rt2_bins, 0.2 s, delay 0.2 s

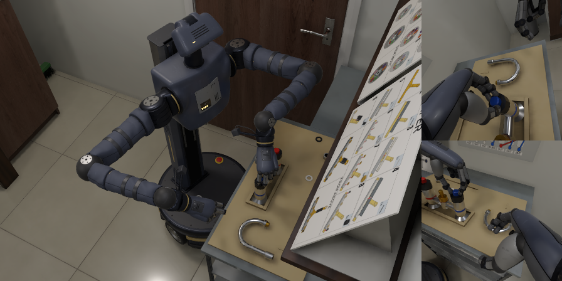R 459 -311 141, -20 46 -86, 91 42 1, 54, tips 15 12 124, 24 81 125, 7 81 125, -10 40 66, -22 39 59. L 506 -110 143, -1 -5 -100, -77 64 -2, 14, tips 15 -32 124, 24 -62 125, 6 -60 125, -10 -40 63, -21 -39 57. Base. Camera 1143 -833 1556, -49 40 -77, 69 73 -7

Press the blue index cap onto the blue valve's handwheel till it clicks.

0 128 128 128 128 128 128 110 128 128 128 128 128 128 128 128 128 128 128 128 128 128 128 128 128 128 128 128 128 255 128 125 126 128 130 127 128 130 127 128 128 127 128 128 127 128 128 128
